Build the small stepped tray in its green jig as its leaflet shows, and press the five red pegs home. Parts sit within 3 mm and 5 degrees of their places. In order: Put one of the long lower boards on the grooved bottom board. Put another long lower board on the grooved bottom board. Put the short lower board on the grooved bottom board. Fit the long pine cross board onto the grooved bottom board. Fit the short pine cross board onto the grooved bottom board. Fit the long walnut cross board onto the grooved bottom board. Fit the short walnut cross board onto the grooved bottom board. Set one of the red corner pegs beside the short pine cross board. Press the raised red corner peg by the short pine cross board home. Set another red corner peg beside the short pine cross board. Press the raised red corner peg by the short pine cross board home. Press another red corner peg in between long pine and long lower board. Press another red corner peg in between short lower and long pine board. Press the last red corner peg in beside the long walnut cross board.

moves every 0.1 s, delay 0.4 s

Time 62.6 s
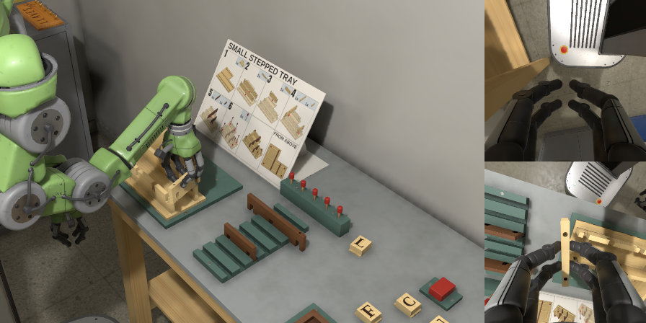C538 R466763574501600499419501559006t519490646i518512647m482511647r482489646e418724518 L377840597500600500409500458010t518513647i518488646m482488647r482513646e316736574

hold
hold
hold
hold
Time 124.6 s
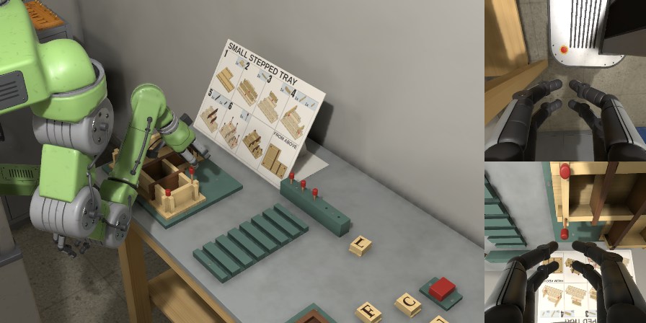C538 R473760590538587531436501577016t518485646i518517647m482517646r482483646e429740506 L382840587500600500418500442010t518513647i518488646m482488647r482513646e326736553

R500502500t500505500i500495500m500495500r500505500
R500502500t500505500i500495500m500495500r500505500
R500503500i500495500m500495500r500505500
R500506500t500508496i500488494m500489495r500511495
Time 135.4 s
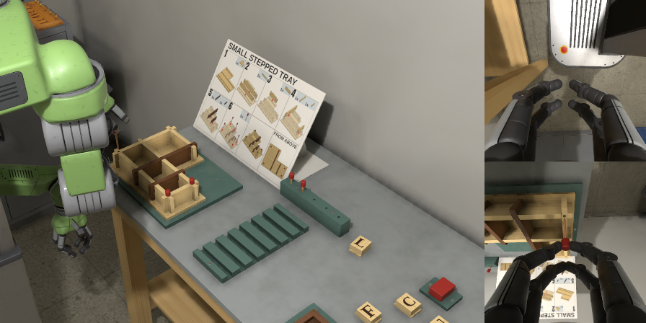C538 R417757627539586532436500577007t518490646i518512646m482505645r482496645e415730538 L382840587500600500418500442010t518513647i518488646m482488647r482513646e326737553

hold
R500500499
R500501498501500501500
R500502497502500501500
R501504498
R500505499
R500506499
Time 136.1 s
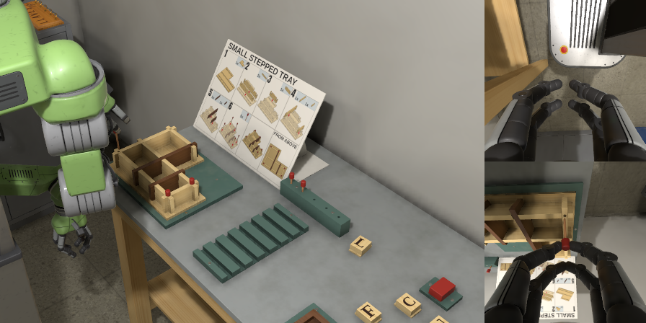C538 R418757627539586532436500577007t518490646i518512646m482505645r482496645e415730538 L382840587500600500418500442010t518513647i518488646m482488647r482513646e326737553

R500506499
R501504499
hold
hold
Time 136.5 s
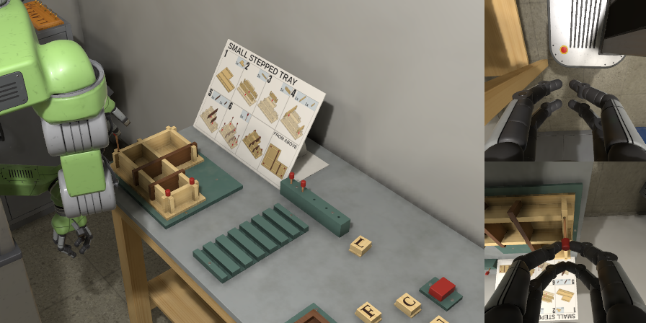C538 R418759626538586533436498577007t518490646i518512646m482505645r482496645e415732536 L382840587500600500418500442010t518513647i518488646m482488647r482513646e326737553

R500501499
R500504499
R500508499
R501512499
R501515499
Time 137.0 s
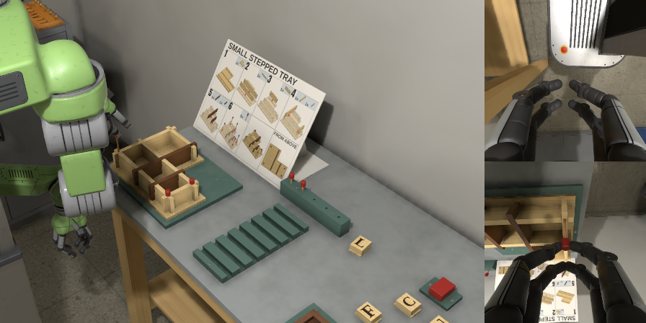C538 R418761626538586533436498577007t518490646i518512646m482505645r482496645e415733536 L382840587500600500418500442010t518513647i518488646m482488647r482513646e326737553

R501515498
R501516498
R501517498t500530482i500455467
R501518498
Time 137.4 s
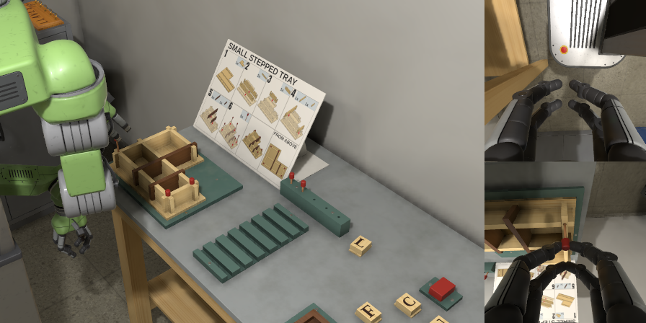C538 R418765626538586533436498577007t518490646i518512646m482505645r482496645e416734535 L382840587500600500418500442010t518513647i518488646m482488647r482513646e326737553

R501519498
R501517498
R501515498
R501513498
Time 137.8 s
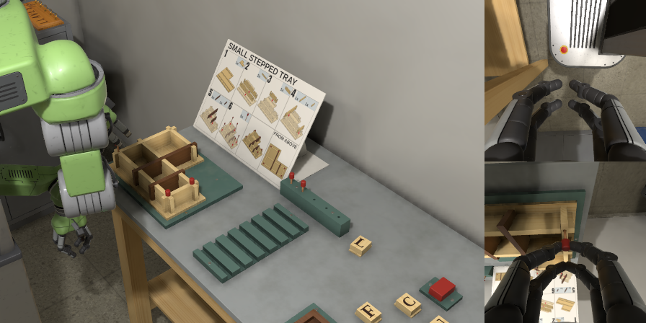C538 R417770626538586534436498577007t518490645i518512646m482505645r482496645e416736534 L382840587500600500418500442010t518513647i518488646m482488647r482513646e326737553

R501510498
R501509498
hold
hold
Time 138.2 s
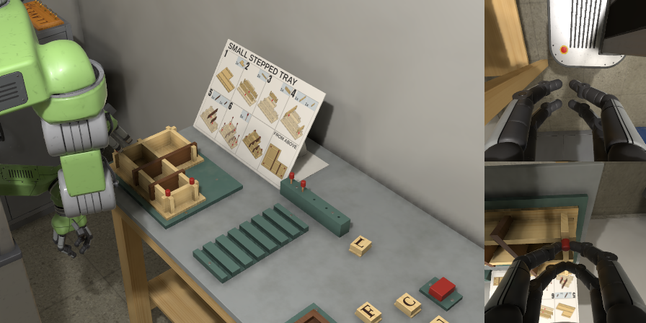C538 R418774626538586534436498577007t518490645i518512646m482505645r482496645e416737534 L382840587500600500418500442010t518513647i518488646m482488647r482513646e326737553

R501505499t500516492i500474487m500477487r500523487
R501502499t500501500i500499500m500499500r500501500
R501500499t500499500i500501500m500501500r500499500
R501498499t500499500i500501500
R501490499t500499499i500501500m500501499r500499499
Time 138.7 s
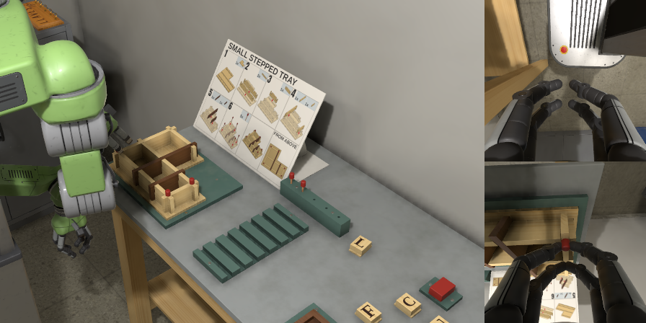C538 R417774626538586534436498577007t518490646i518512646m482505645r482496645e416737534 L382840587500600500418500442010t518513647i518488646m482488647r482513646e326737553

R504480498500500500500t500498499i500502499m500502499r500498499
R516475494500502500500t500493500i500506500m500509501r500490501
R529478490500505500500t500494501i500505500m500510501r500489501
R542487487500508500500t500497501i500502500
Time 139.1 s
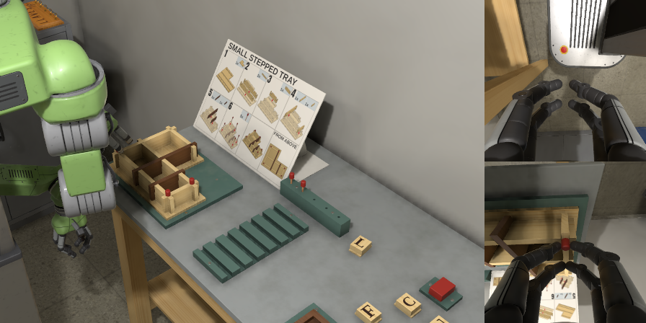C538 R418773626538586533436499577012t518487646i518515647m482508645r482493646e416737534 L382840587500600500418500442010t518513647i518488646m482488647r482513646e326737552

R550494486500509500500
R553499485500509500500m500502500
R553500484499509499500r500499500
R552500484499510499500
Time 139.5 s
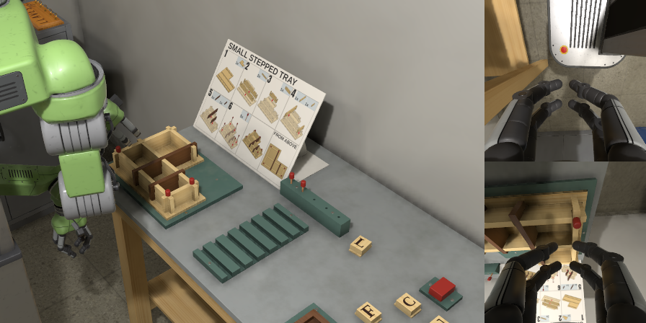C538 R428764623540586531441498581022t518481646i518519646m482517646r482483646e419736532 L382840587500600500418500442010t518513647i518488646m482488647r482513646e326737553

R552499484500510499500
R553499485500509499500
R553500484500509499500
R552500484500509499500
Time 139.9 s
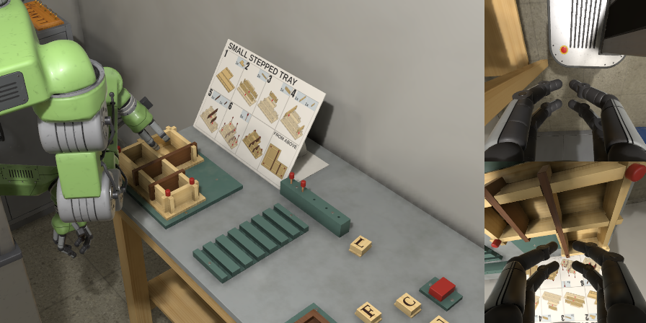C538 R450764617543587525452499588022t518482646i518519646m482518646r482482646e426737529 L382840587500600500418500442010t518513647i518488646m482488647r482513646e326737552

R552500484500510499500t501499500
R552500485499510499500
R552500485499509499500
R552499485500509499500
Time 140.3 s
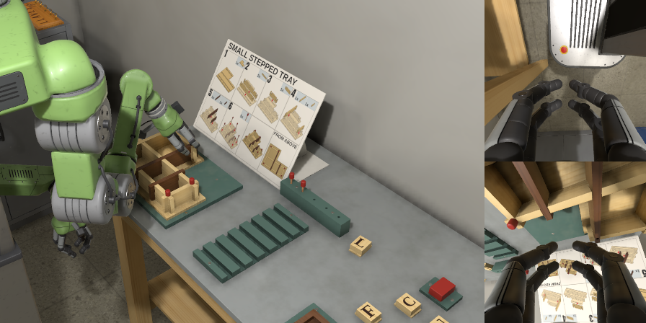C538 R472764610547586520463498593022t518482646i518519646m482518646r482481646e431738527 L382840587500600500418500442010t518513647i518488646m482488647r482513646e326737552

R552499484500509499500
R552499484500509499500
R552500484500509499500
R552500484500509499500
